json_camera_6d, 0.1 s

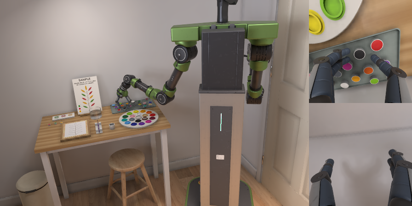R 744 -378 2213, 21 -29 93, -5 -96 -28, 126, tips 0 -75 146, 12 74 147, -12 74 147. L -243 25 2269, 8 92 40, -99 2 14, 48, tips 0 33 146, 12 -32 146, -12 -32 147. Base. Camera 1746, -7 -91 -40
{"right": {"position": [0.744, -0.378, 2.213], "rotation": [-0.977, -0.017, 0.215, -0.046, -0.958, -0.284], "gripper": 0.126, "thumb": [0.000, -0.075, 0.146], "index": [0.012, 0.074, 0.147], "middle": [-0.012, 0.074, 0.147]}, "left": {"position": [-0.243, 0.025, 2.269], "rotation": [-0.115, 0.402, -0.908, -0.991, 0.023, 0.135], "gripper": 0.048, "thumb": [0.000, 0.033, 0.146], "index": [0.012, -0.032, 0.146], "middle": [-0.012, -0.032, 0.147]}, "base": [0.000, 0.000, 0.000]}

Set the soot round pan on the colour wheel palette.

{"right": {"position": [0.744, -0.378, 2.213], "rotation": [-0.977, -0.018, 0.214, -0.045, -0.958, -0.284], "gripper": 0.126, "thumb": [0.000, -0.075, 0.146], "index": [0.012, 0.074, 0.147], "middle": [-0.012, 0.074, 0.147]}, "left": {"position": [-0.242, 0.035, 2.273], "rotation": [-0.115, 0.402, -0.908, -0.991, 0.023, 0.135], "gripper": 0.031, "thumb": [0.000, 0.023, 0.146], "index": [0.012, -0.022, 0.146], "middle": [-0.012, -0.022, 0.147]}, "base": [0.000, 0.000, 0.000]}
